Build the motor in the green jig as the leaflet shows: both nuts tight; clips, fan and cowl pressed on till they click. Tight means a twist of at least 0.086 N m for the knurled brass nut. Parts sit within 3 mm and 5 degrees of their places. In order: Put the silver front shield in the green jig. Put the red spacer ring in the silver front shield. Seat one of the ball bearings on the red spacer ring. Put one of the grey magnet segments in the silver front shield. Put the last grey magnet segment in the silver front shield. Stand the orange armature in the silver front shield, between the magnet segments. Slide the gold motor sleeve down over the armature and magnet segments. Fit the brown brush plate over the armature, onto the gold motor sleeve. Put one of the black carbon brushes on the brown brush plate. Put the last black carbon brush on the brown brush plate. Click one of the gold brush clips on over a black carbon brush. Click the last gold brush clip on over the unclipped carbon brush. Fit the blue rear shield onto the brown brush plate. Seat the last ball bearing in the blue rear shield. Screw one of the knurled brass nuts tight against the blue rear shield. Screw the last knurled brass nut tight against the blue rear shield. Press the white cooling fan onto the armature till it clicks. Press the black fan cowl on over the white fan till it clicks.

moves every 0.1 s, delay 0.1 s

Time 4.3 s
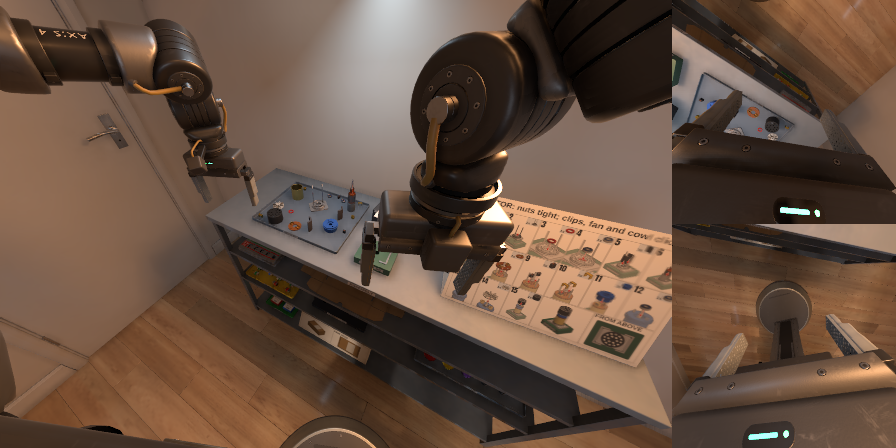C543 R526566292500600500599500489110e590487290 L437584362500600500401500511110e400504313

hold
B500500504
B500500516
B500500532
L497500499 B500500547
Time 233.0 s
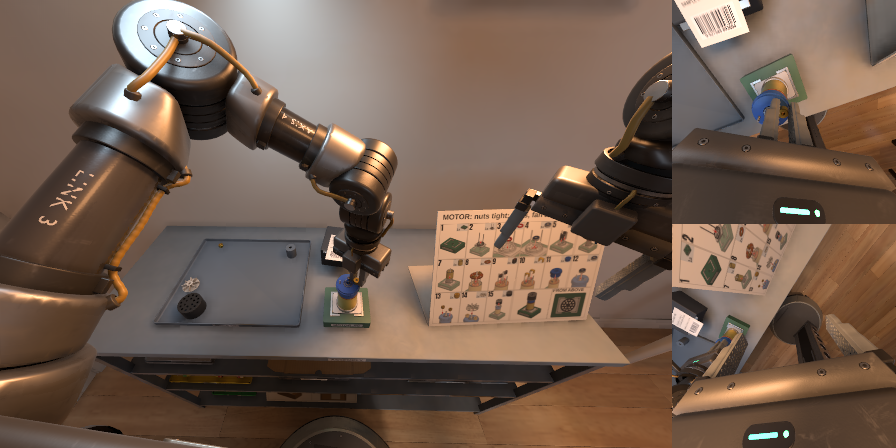C543 R576566299500600500570500428110e627491262 L514615326500600500572500431013e460513324

L501500498500556500500e508489491
L500500498500543500500
L500500498500529500500
L500500499500521500500
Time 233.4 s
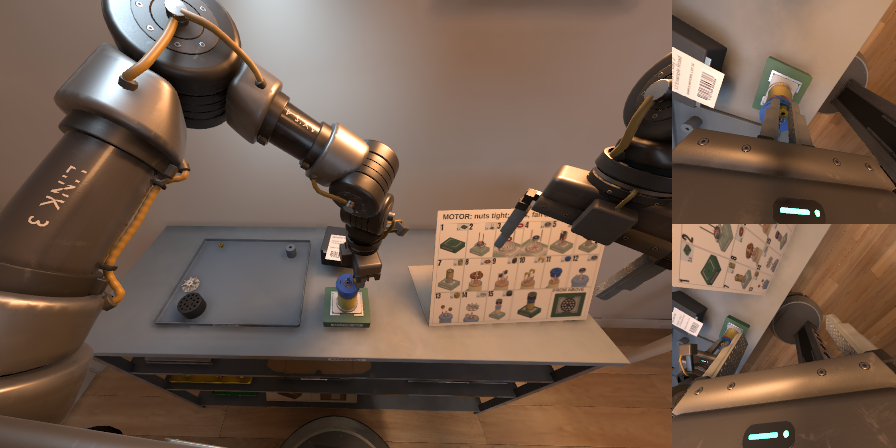C543 R576566299500600500570500428110e627491262 L514615325500600500511500401013e463509321

L500500499500519500500
L499500499500519500500
L499500499500522500500
L499500498500535500500
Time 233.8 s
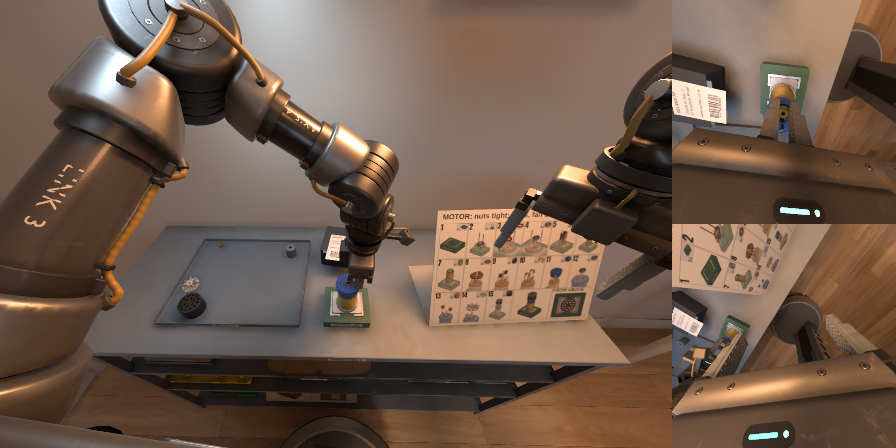C543 R576566299500600500570500428110e627491262 L514615324500600500482500402013e463507320

L498500497500549500500
L498500497500558500500e503495496
L498500498500551500510
L499500499500511500507
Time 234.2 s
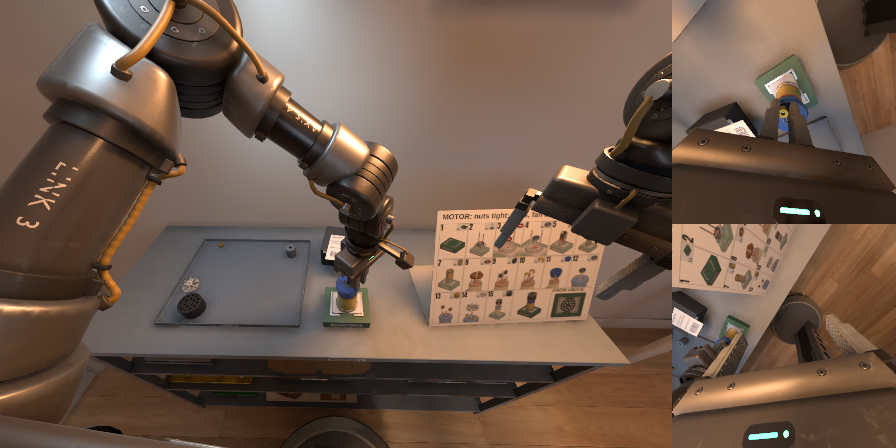C543 R576566299500600500570500428110e627491262 L514615323500600500422500437013e464505318

L500499501500468500500
L501499502500445500500
L501500503500441500500
L501500503500441500500
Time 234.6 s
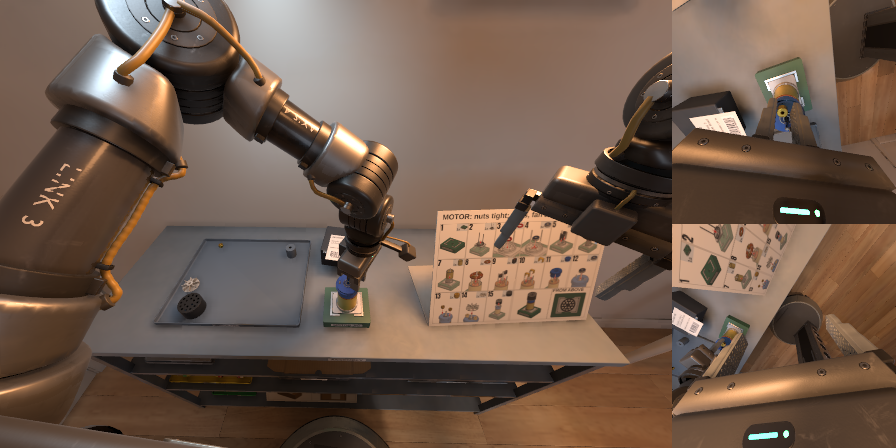C543 R576566299500600500570500428110e627491262 L514615324500600500456500410020e463507319

L501500503500442500500
L500500503500441500500
L499500503500441500500e496509506
L498500503500441500500
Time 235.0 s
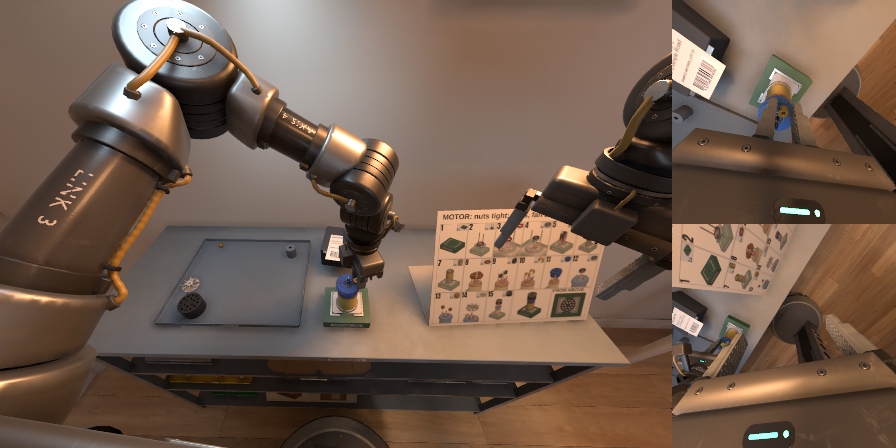C543 R576566299500600500570500428110e627491262 L514615325500600500538500407020e460512323

L498500502500448500480
L499500500500488500500
L501500499500532500500
L501500498501554501500e509487491
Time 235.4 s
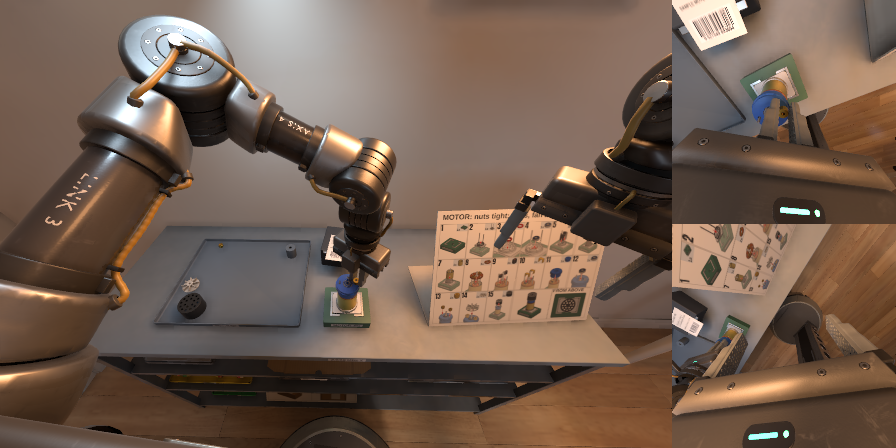C543 R576566299500600500570500428110e627491262 L514615326501600500577499436014e459515325

L501500497501560500500
L500499497500560500500
L500499497500559500500
L499499497500559500500e507488491
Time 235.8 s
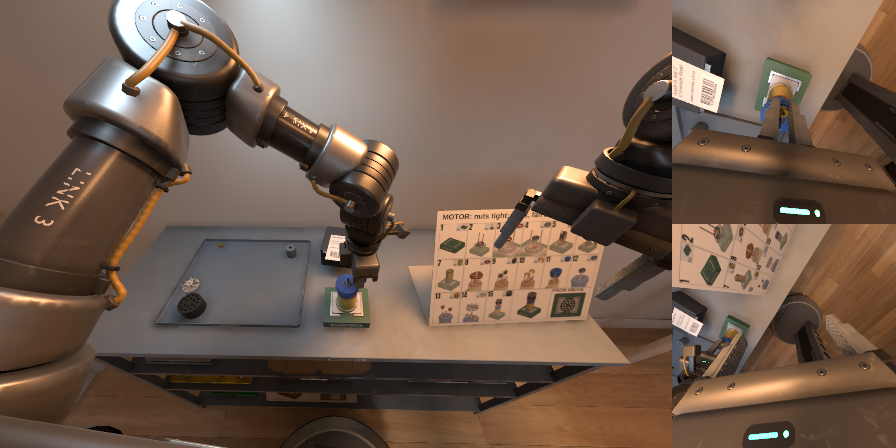C543 R576566299500600500570500428110e627491262 L514615324500600500496500400013e461511322

L498499497500556500500
L498499498500543500500
L499499499500528501500
L499499499500521501500
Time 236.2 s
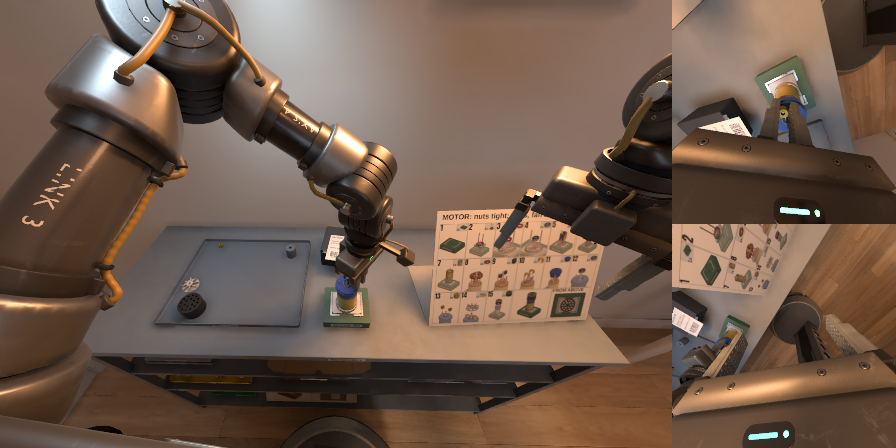C543 R576566299500600500570500428110e627491262 L514615324500600500433500426013e463507319

L499499499500520500500
L499499499500519500500
L499499499500518500500
L499499499500512500500
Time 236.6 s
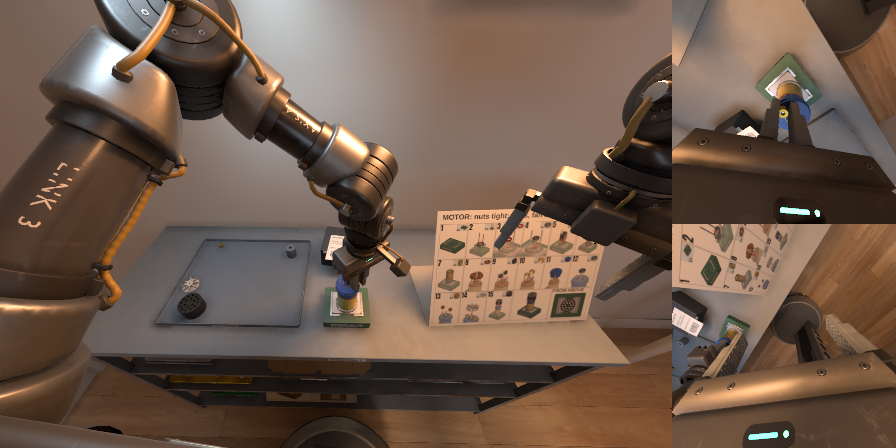C543 R576566299500600500570500428110e627491262 L514615323500600500414500448013e464506318

hold
hold
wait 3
L499498499
hold
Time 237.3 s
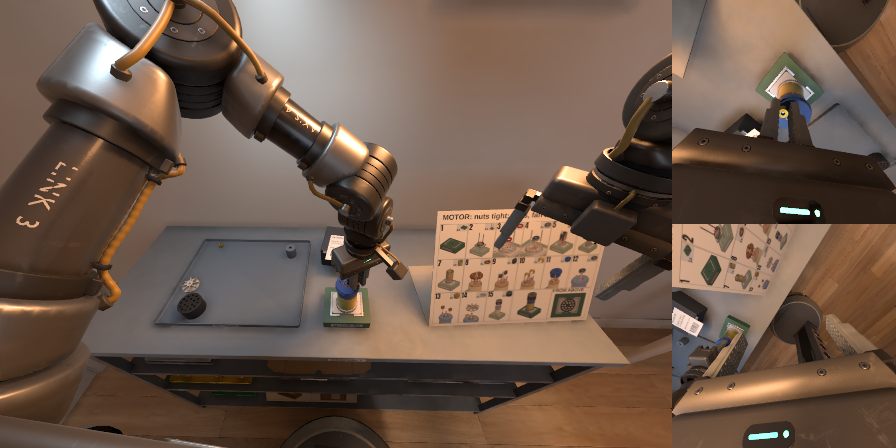C543 R576566299500600500570500428110e627491262 L514615323500600500411500455013e464505318

hold
hold
L501499501500476500510e500502501
L502499502500453500507
L502499502500442500500
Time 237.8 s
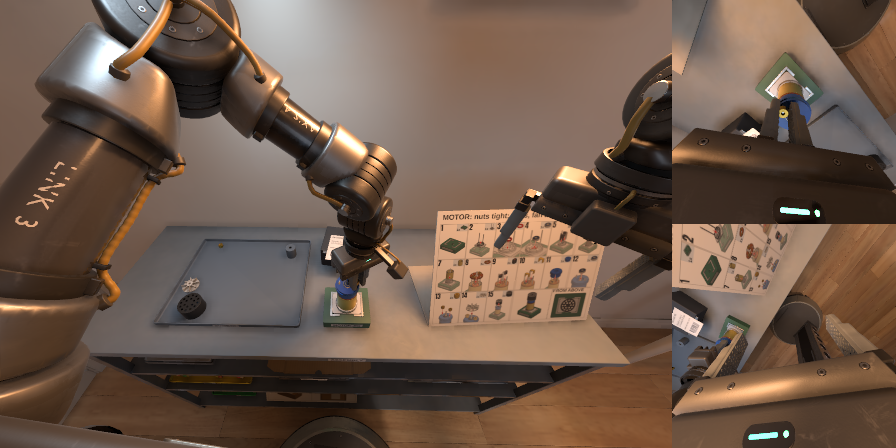C543 R576566299500600500570500428110e627491262 L514615323500600500417500444013e464505318

L501500502500442500500
L500500503500441500500
L500500504500441500500e495509506
L500500503500440500500e496509506
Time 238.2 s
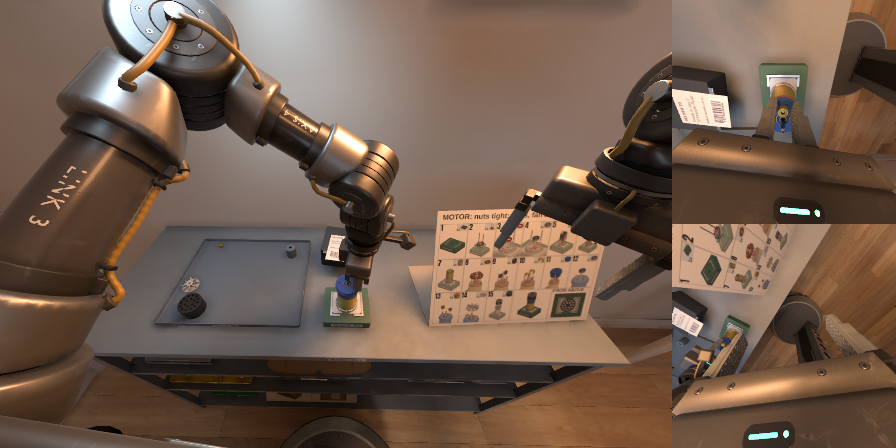C543 R576566299500600500570500428110e627491262 L514615324500600500486500401020e462510321

L499500502500440500500
L498500502500442500500
L498500502500450500480
L499500501500489500500
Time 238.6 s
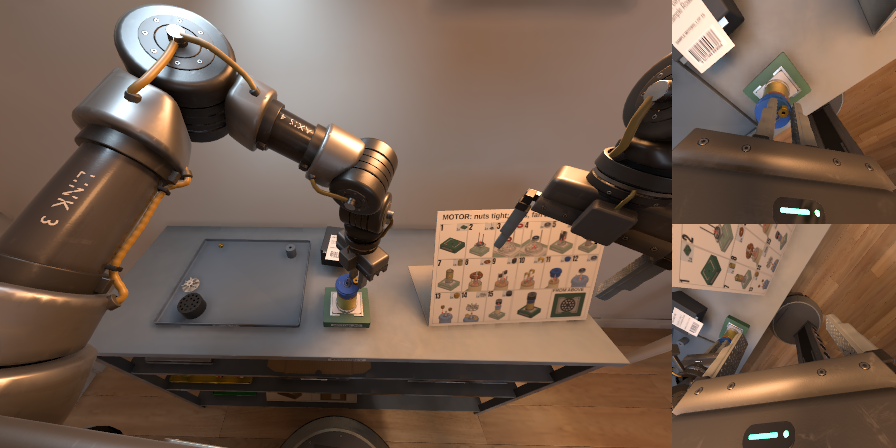C543 R576566299500600500570500428110e627491262 L514615325500600500566500425020e459514325

L501500499500531500500e504492495
L502500497500554500500
L501499497500559500500
L500499497500559500500
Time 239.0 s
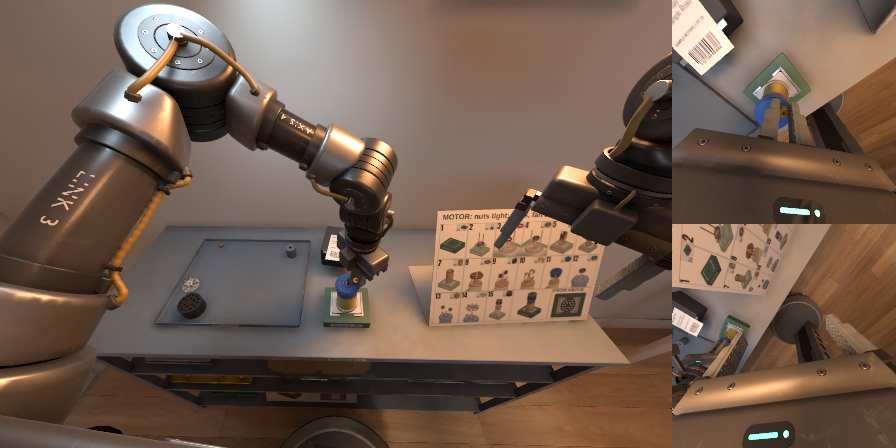C543 R576566299500600500570500428110e627491262 L514615325500600500548500412014e460513324

L499499497501559500500e507486490
L498499497501559500500
L498499497500559500500
L497499497500558501500
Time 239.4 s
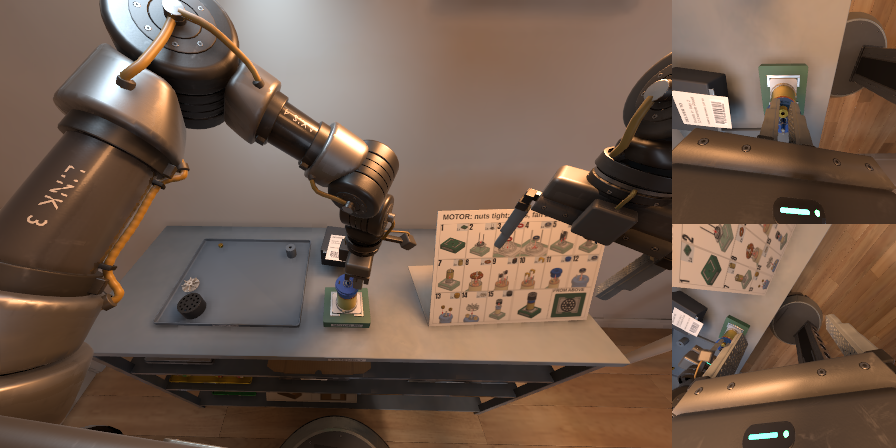C543 R576566299500600500570500428110e627491262 L514615324500600500464500407013e462508320

L497499498500550501510
L499499500500512500507e502496497
L501499501500469500500
L501500502500446500500
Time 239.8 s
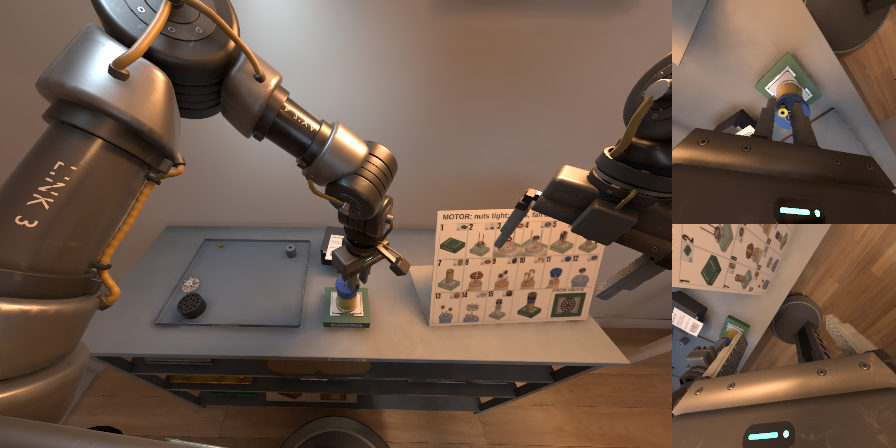C543 R576566299500600500570500428110e627491262 L514614323500600500419500442023e464505318

L501501502500441500500
L501500503500441500500e496510507
L501500503500441500500
L500500503500441500500
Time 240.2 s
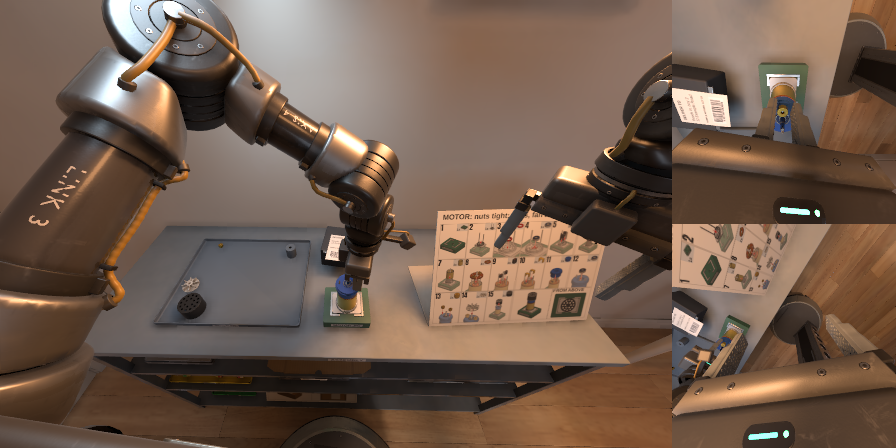C543 R576566299500600500570500428110e627491262 L514615324500600500487500401020e462509321

L498500503500442500500
L498500503500442500500e494509506
L498500502500449500480
L500500500500489500500
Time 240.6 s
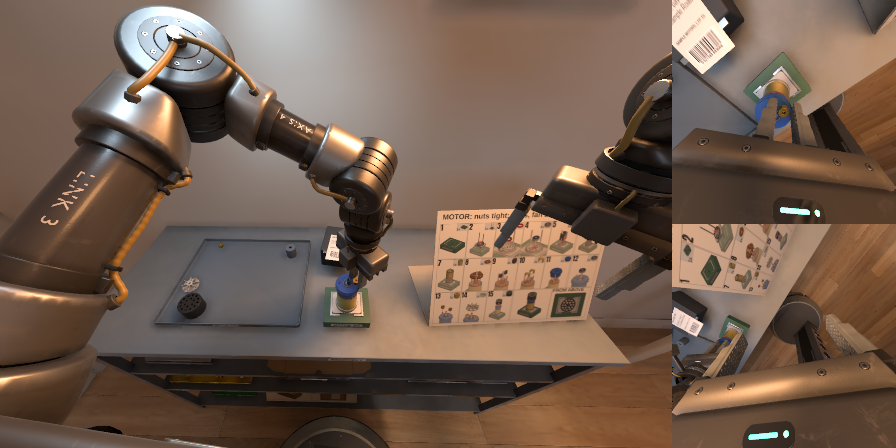C543 R576566299500600500570500428110e627491262 L514614325500600500557500418020e459514325

L502500498500532500500
L501500498501554500500
L500500497500559500500e507486491
L500500497500560500500
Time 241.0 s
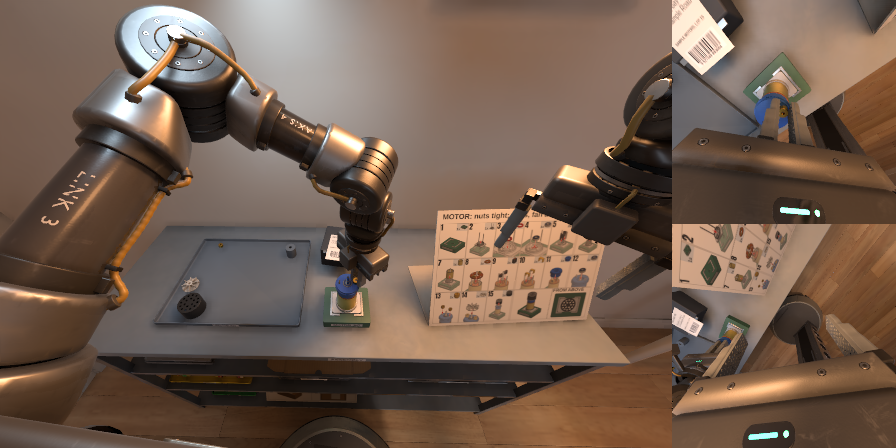C543 R576566299500600500570500428110e627491262 L514615325500600500548500412013e460513324

L499500497500559500500
L499500497500558500500
L498500497500559500500
L497499497500560500500e506488491
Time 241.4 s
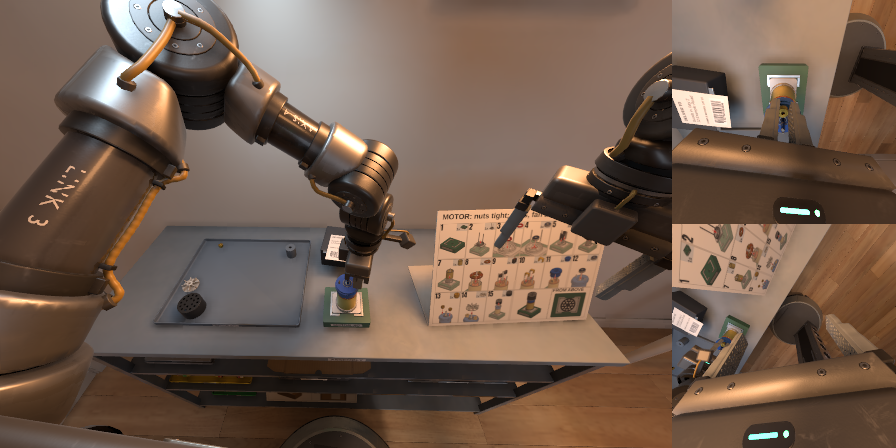C543 R576566299500600500570500428110e627491262 L514615324500600500466500406013e462509321

L497499497500555500500
L498499498500535500500
hold
L499500500500502501500
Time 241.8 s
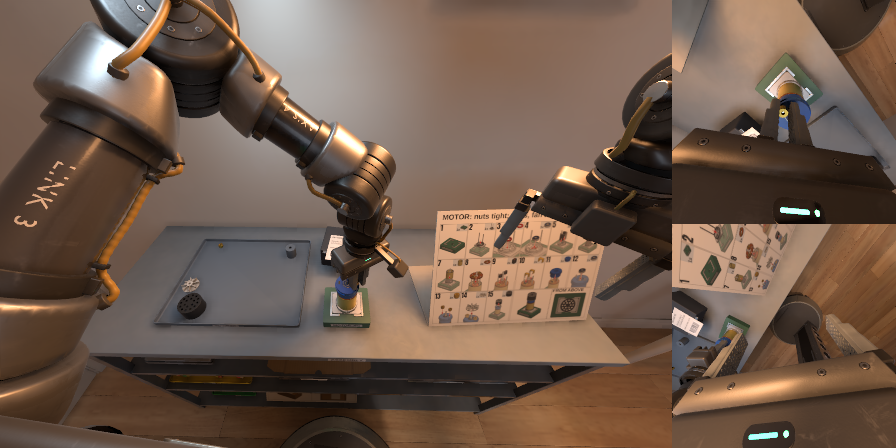C543 R576566299500600500570500428110e627491262 L513615323500600500412500453013e464505318

hold
hold
L500499501500476500510
L501499502500452500507
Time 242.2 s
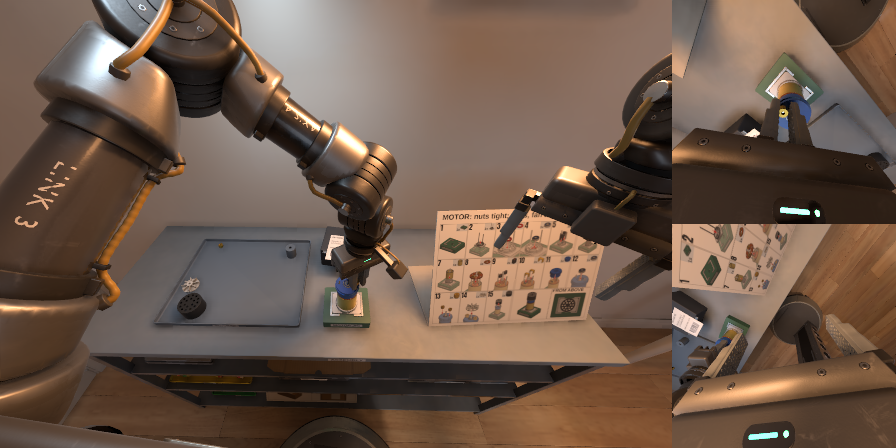C543 R576566299500600500570500428110e627491262 L513615323500600500411500455013e464505318

L501500502500442500500e496508506
L501500502500441500500
L502500502500441500500
L501500503500441500500
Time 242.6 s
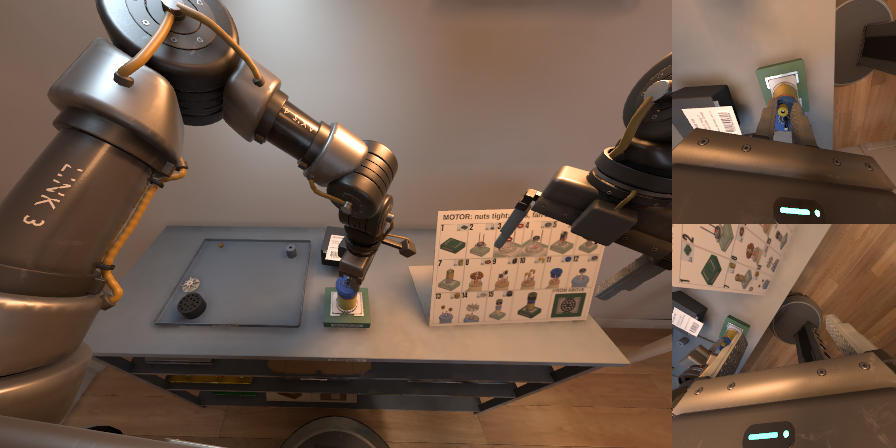C543 R576566299500600500570500428110e627491262 L514615324500600500465500406020e462508320

L499500503500442500500
L498500503500441501500e496509506
L498500503500441501500
L499500502501449500480
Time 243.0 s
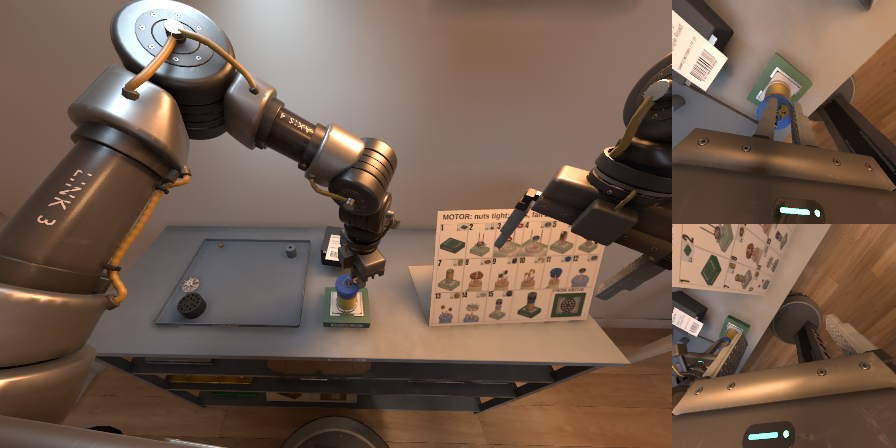C543 R576566299500600500570500428110e627491262 L514615325500600500548500412020e460513324

L500500500501489500500
L501500498500532500500
L501500498500554500500e507488492
L500500497500559500500
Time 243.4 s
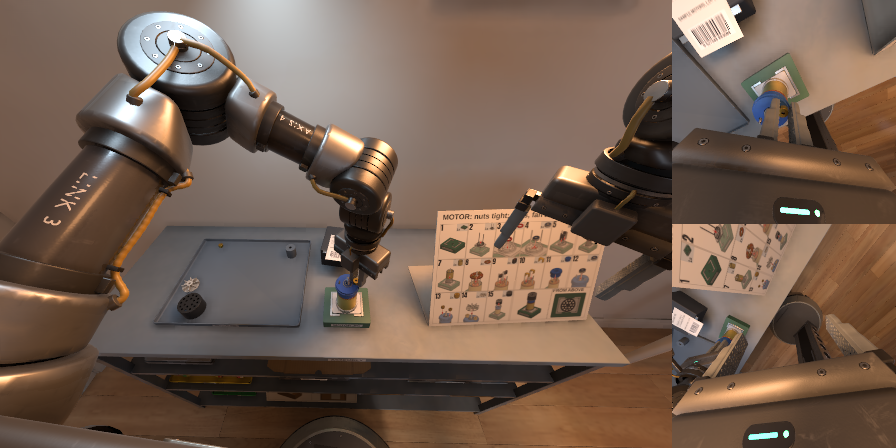C543 R576566299500600500570500428110e627491262 L514615325500600500565500424013e459514325

L500500497500559500500
L499500497500557501500
L499499497500543500500
L499499498500529500500
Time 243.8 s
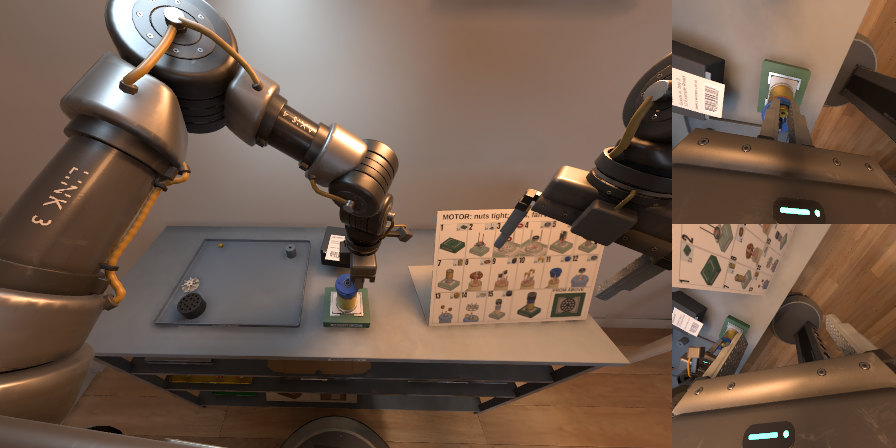C543 R576566299500600500570500428110e627491262 L514615324500600500487500401013e462510321

L499500499500521500500
L499500499500519500500e503494495
L498499499500519500500
L498499499500522500500
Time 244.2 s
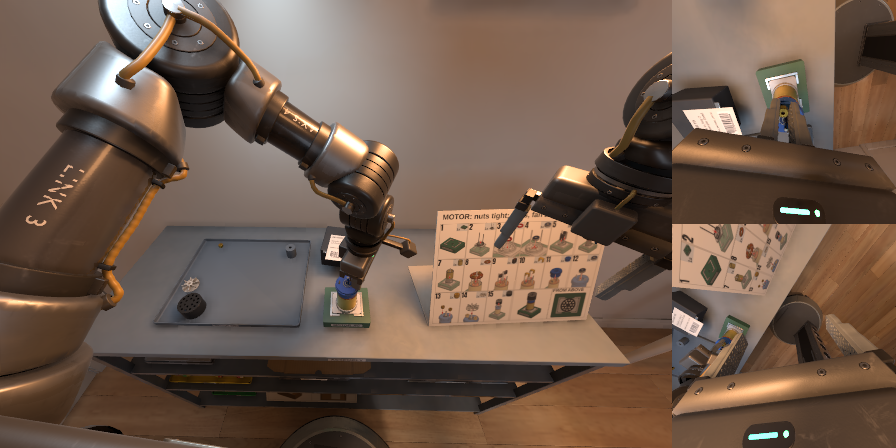C543 R576566299500600500570500428110e627491262 L514615324500600500452500412013e463508320

L498500499500534501500
L497500498500541501510
L498499499500510500507
L500499501500469500500
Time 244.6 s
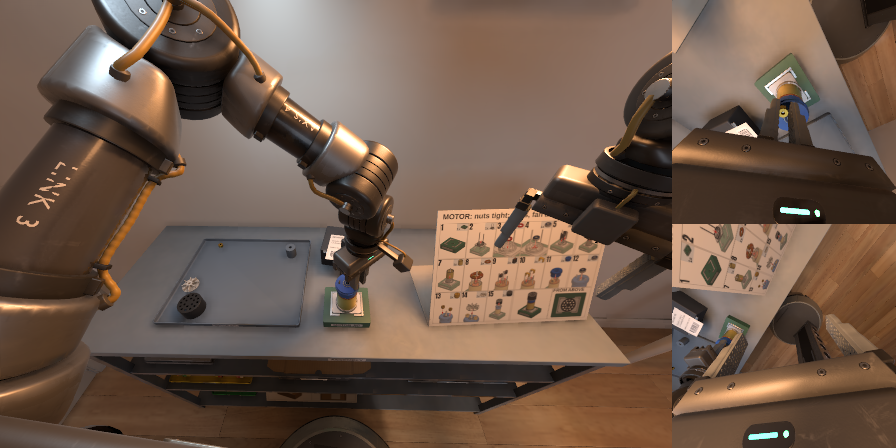C543 R576566299500600500570500428110e627491262 L514615323500600500418500442016e464505318

L502500503500446500500e498508506
L502501503500440500500
L502500502500441500500
L500500502500442500500
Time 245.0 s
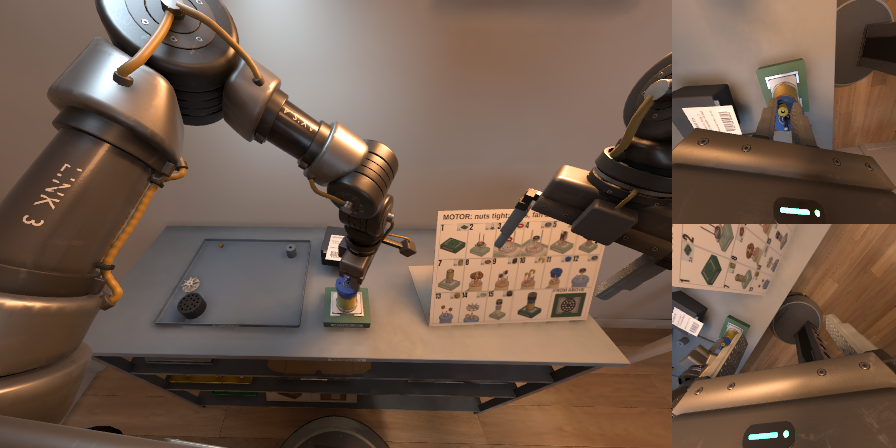C543 R576566299500600500570500428110e627491262 L514615324500600500466500406020e462508320

L499500503500441500500
L499500503500441500500e495509506
L498500503500442500500
L498500502500450500480
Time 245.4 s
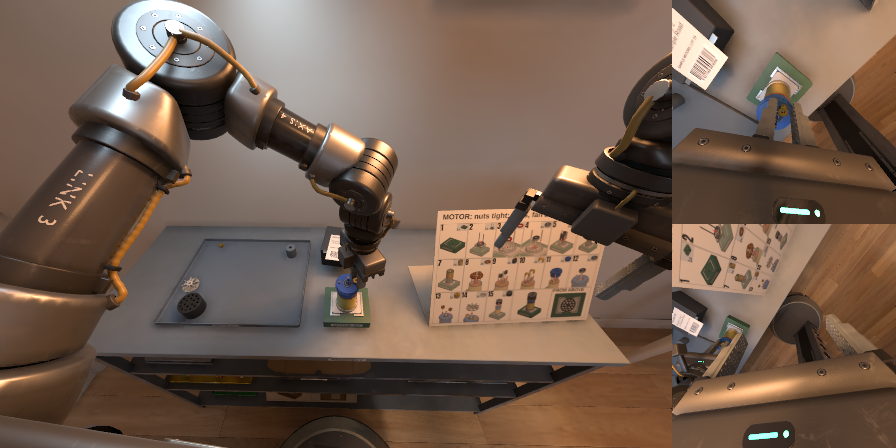C543 R576566299500600500570500428110e627491262 L514615325500600500549500413020e460513324

L499500500500488500500
L501500498500532500500
L501500498501554501500e509487492
L501500497501559500500
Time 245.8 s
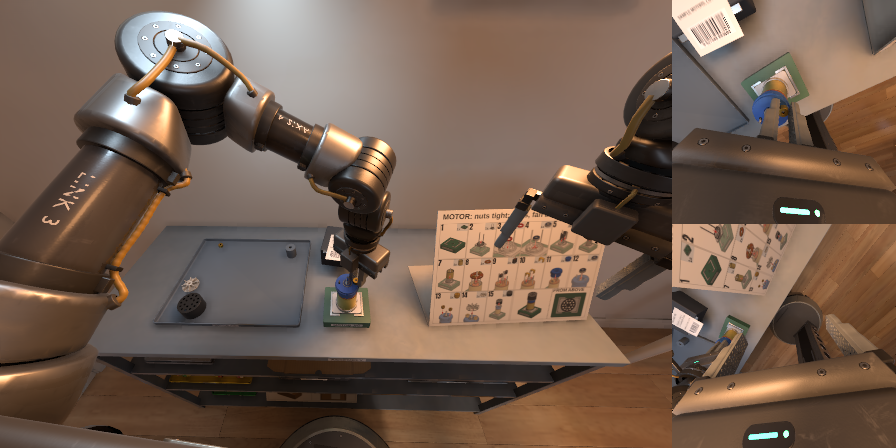C543 R576566299500600500570500428110e627491262 L514614325500600500565499424014e459514325

L500499497500559500500
L500499497500560500500
L499499496500559500500e507488490
L498499496500559500500e507488490
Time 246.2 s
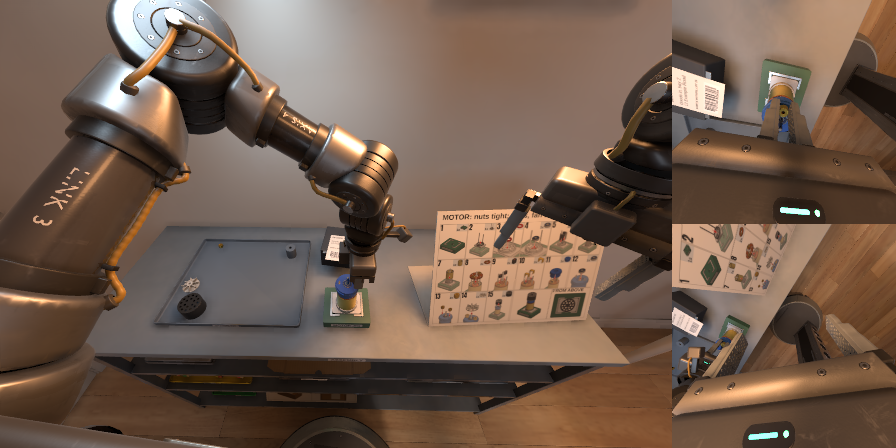C543 R576566299500600500570500428110e627491262 L514615324500600500486500401013e462510322

L498499497500559501500e506488491
L497499498500555501500
L497499498500535500500
L498499499500513500500
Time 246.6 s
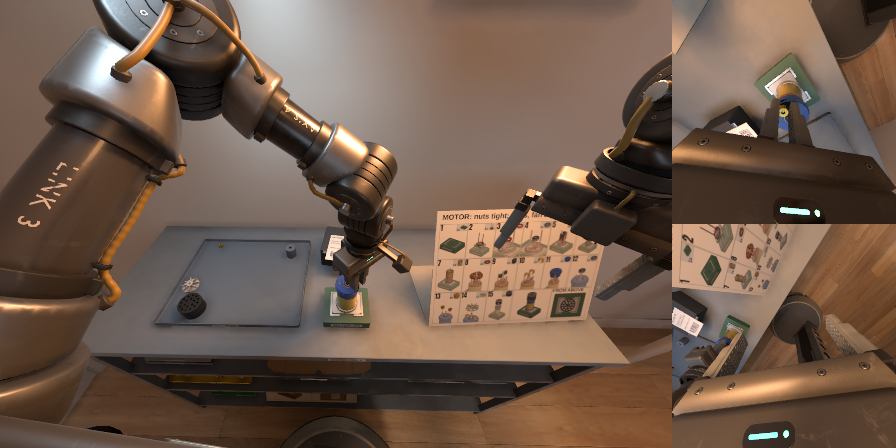C543 R576566299500600500570500428110e627491262 L513615323500600500417500445013e464505318

hold
hold
L500500500499476501510
L501500501499452501507
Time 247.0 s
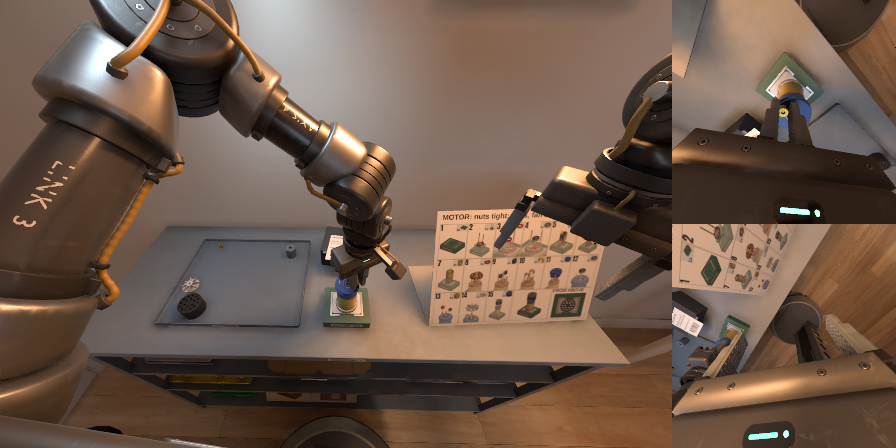C543 R576566299500600500570500428110e627491262 L513615323501600500411501455013e464505318

L501499502500441500500e497509506
L501499503500440500500
L501500503500441500500
L501500503500441500500
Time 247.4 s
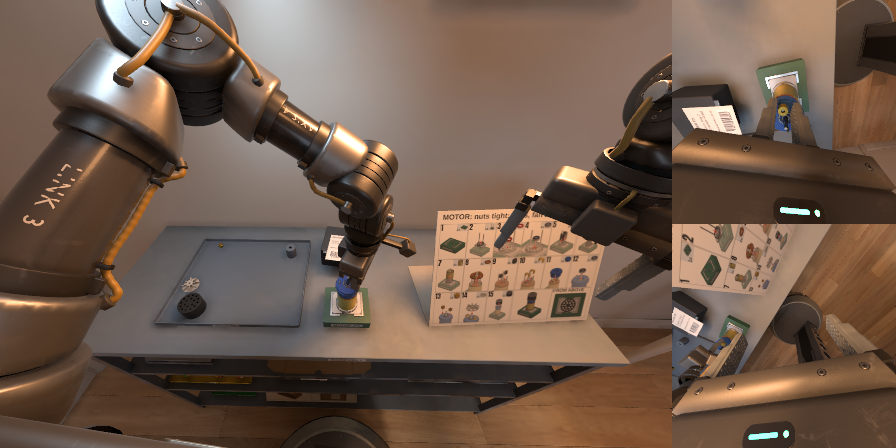C543 R576566299500600500570500428110e627491262 L514615324500600500456500410020e462508320

L500500503500441500500e496509506
L499500503500441500500
L498500502500441500500
L498500502500449500480
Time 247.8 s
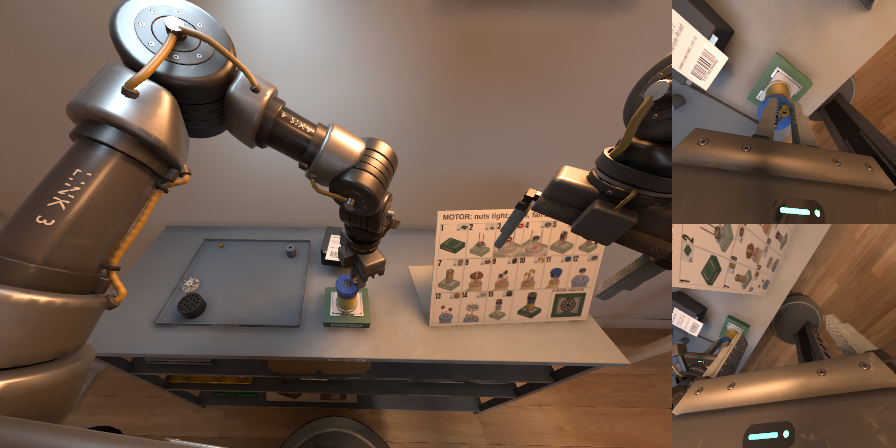C543 R576566299500600500570500428110e627491262 L514615325500600500548500413020e460513324

L499500501500488500500
L501500499501531500500
L501500498501555501500e509487491
L501500497500561501500
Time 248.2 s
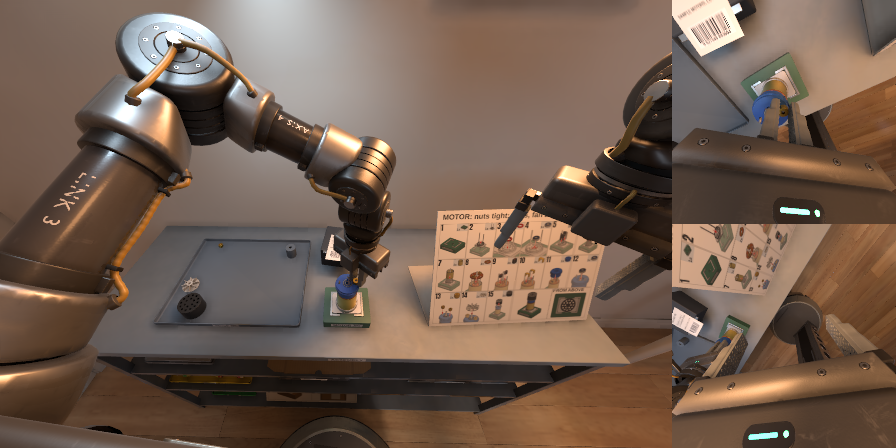C543 R576566299500600500570500428110e627491262 L514615325501600500566499425013e459515325

L500500497500561500500
L499500497500559500500
L499500497500558500500e506488491
L498500497500559500500
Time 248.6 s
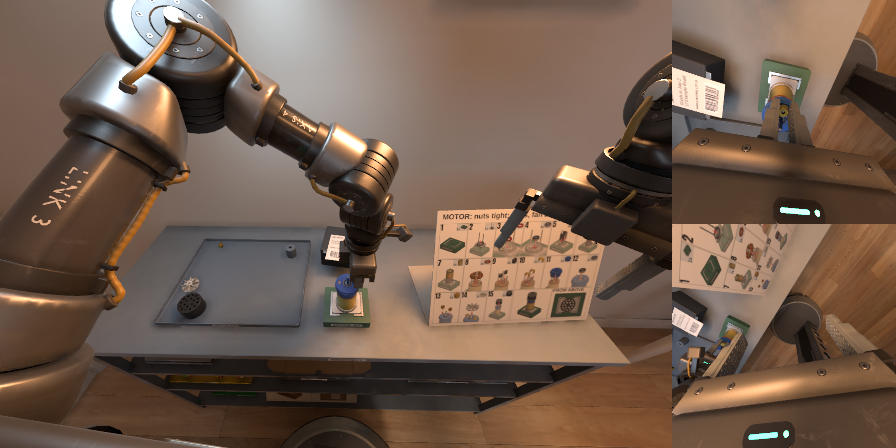C543 R576566299500600500570500428110e627491262 L514614324500600500486500401013e462510321

L497500497500559500500
L497500497500551500510
L498500499500512500507
L500500501500469501500e500504503
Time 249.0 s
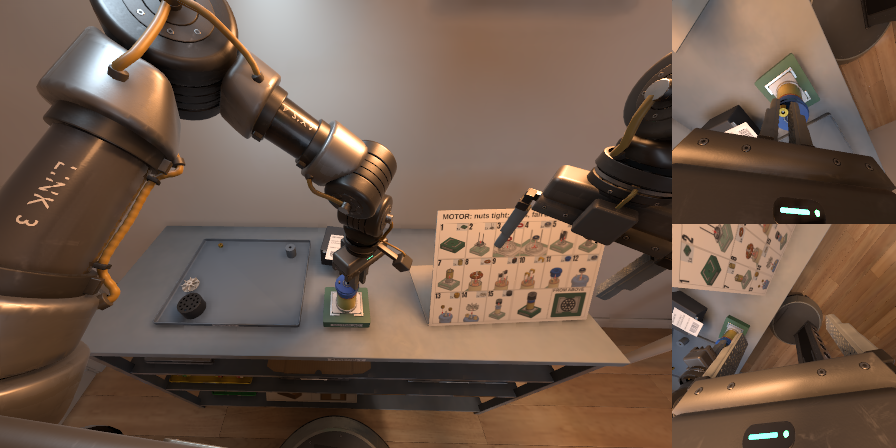C543 R576566299500600500570500428110e627491262 L513614323501600500418501442013e463505318

L502500502500446500500
L502500503500442500500
L501500503500442500500e495509507
L500500503500441500500
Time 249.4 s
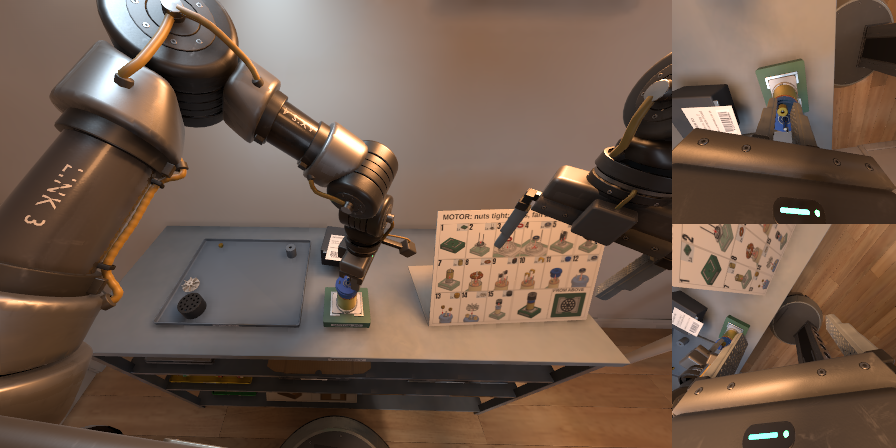C543 R576566299500600500570500428110e627491262 L514615324500600500466500406020e462509321

L500500503500441500500
L499500503500441500500
L498500503500442500500e494509506
L498500502500449500480
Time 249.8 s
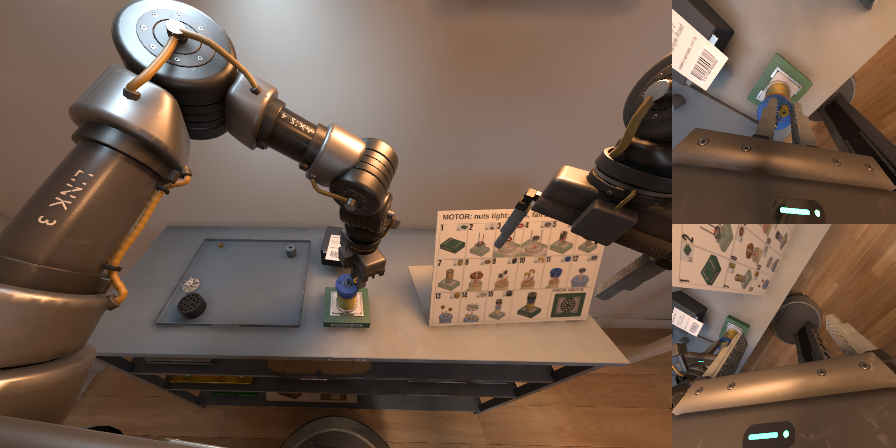C543 R576566299500600500570500428110e627491262 L514615325500600500549500413020e460513324

L499500500500488500500
L501499498500532500500
L501499498501555501500
L501500497500559500500e508487491
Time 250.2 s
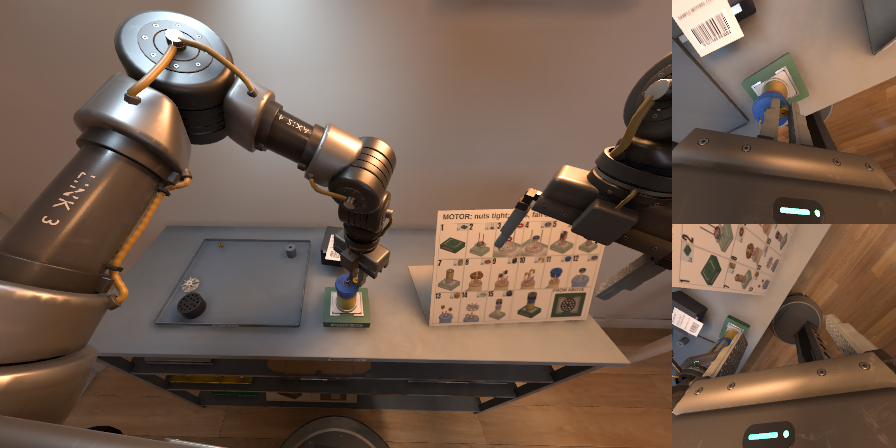C543 R576566299500600500570500428110e627491262 L514615325500600500565500424013e459514325

L500499497500560500500
L499499496500560500500
L498499497500559500500
L498499497500557500500
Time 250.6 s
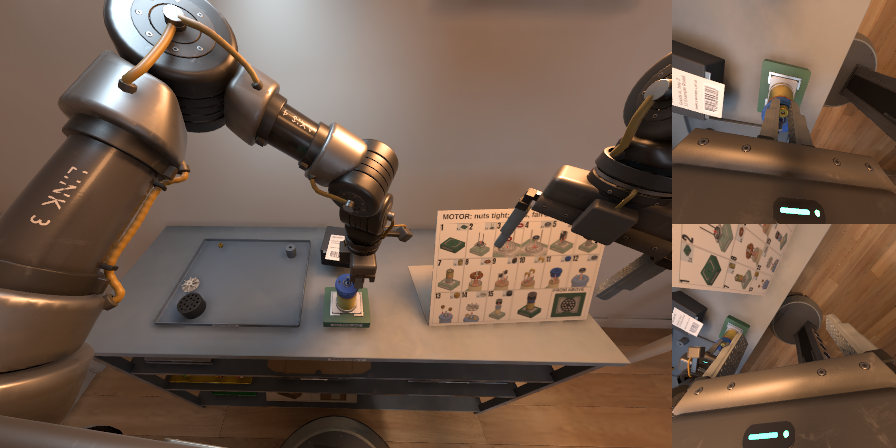C543 R576566299500600500570500428110e627491262 L514615324500600500486500401013e462509321

L498499498500544500500
L498499499500529501500
L498499499500520501500e504493495
L498499499500519500500
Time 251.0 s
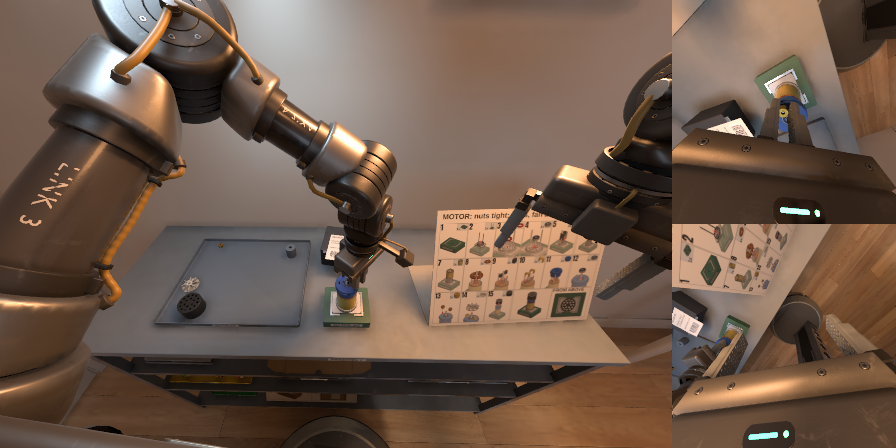C543 R576566299500600500570500428110e627491262 L514615323500600500429500429013e463507319

L498499499500519500500
L498499499500518500500
L499500499500512501500
hold
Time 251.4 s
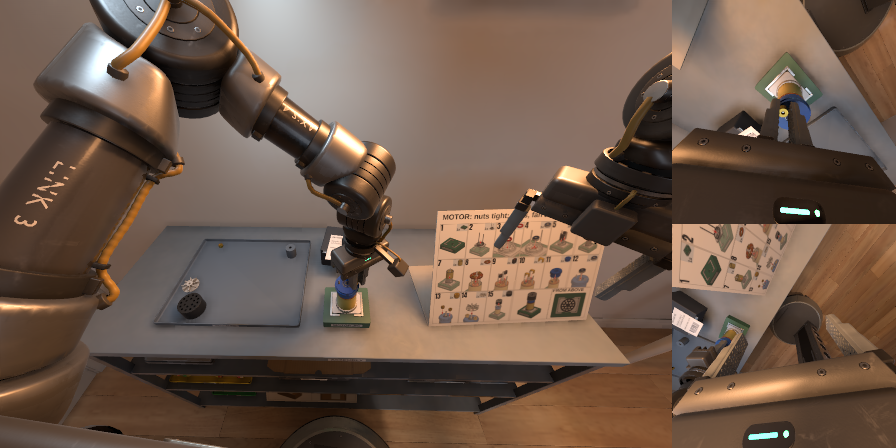C543 R576566299500600500570500428110e627491262 L513615323501600500413501451013e463505318

hold
hold
L499499500500476500510
L500499501500452500507
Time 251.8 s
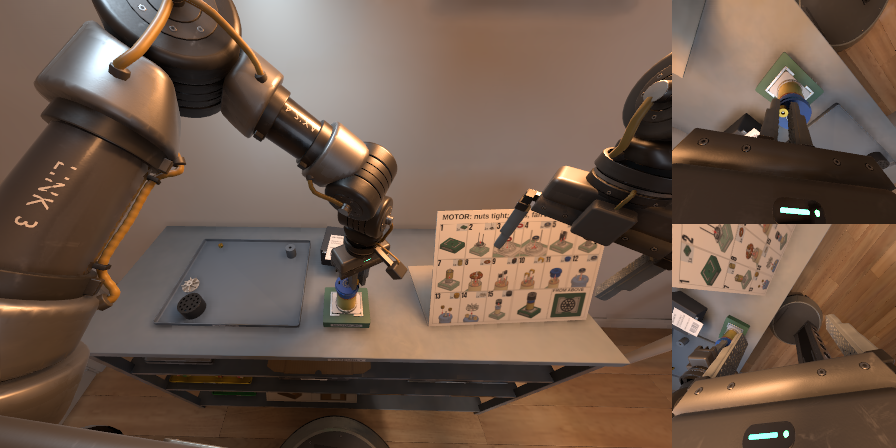C543 R576566299500600500570500428110e627491262 L513615323500600500411500455013e464505318

L501499502500441500500e495509507
L501500503500441500500
L501500503500440500500
L501500503500441500500
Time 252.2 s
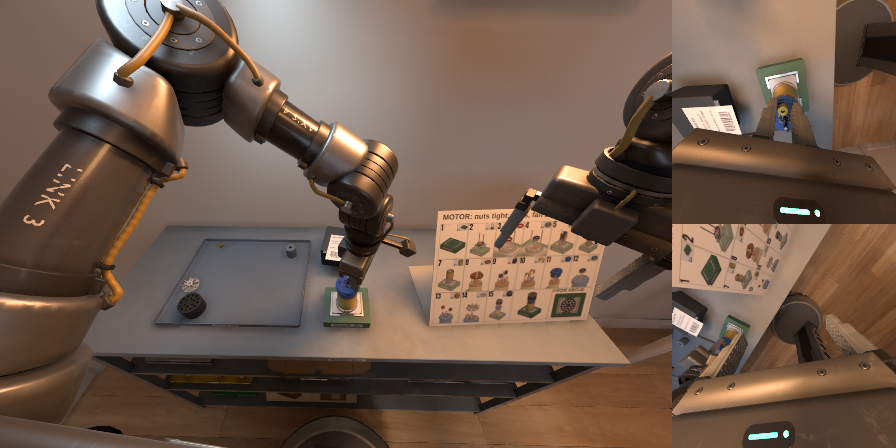C543 R576566299500600500570500428110e627491262 L514614324500600500466500406020e462508321

L500500503500441500500e496509506
L499500503500444500500
L499500502500457500500
L499500501500471500500
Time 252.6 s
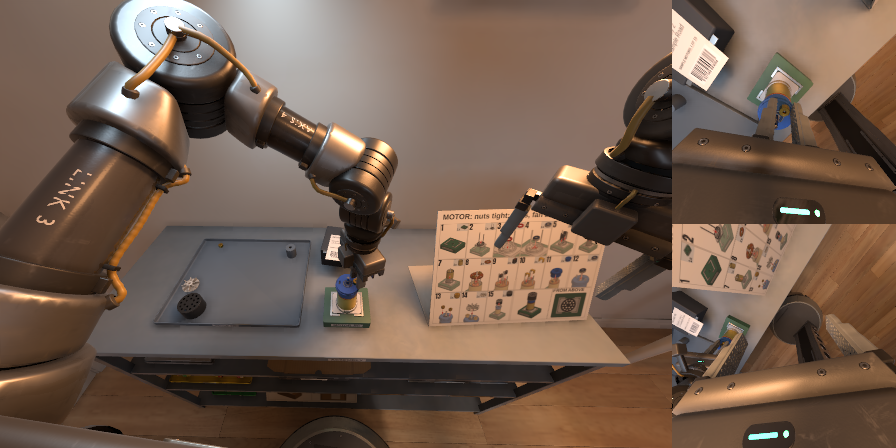C543 R576566299500600500570500428110e627491262 L514615325500600500538500408020e460513324

L499500501501479500500
L499500500500481500500
L499500500500482500500
L499500500500486500480
